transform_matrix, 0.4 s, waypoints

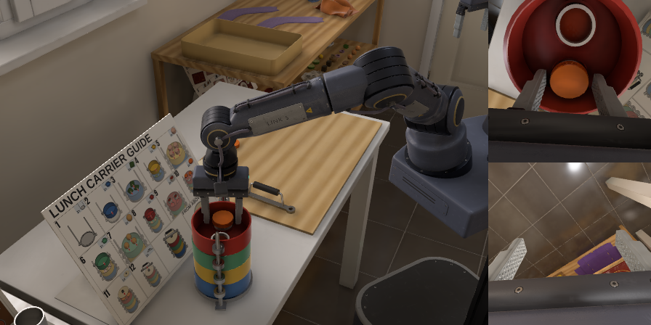R 402 -305 279, 0 0 -100, 0 100 0, 110. L 105 729 164, 1 0 -100, 52 86 0, 56. Base. Camera -680 1099 918, 72 -39 -58, -48 -88 -1
right matrix: -1.000 0.000 -0.002 0.402 0.000 1.000 0.000 -0.305 0.002 0.000 -1.000 0.279; gripper: 0.110
left matrix: -0.856 0.517 0.011 0.105 0.517 0.856 -0.003 0.729 -0.010 0.003 -1.000 0.164; gripper: 0.056
base: 0.000 0.000 0.000

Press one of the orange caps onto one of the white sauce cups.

left matrix: -0.855 0.518 0.010 0.106 0.518 0.855 -0.006 0.729 -0.012 -0.001 -1.000 0.176; gripper: 0.058
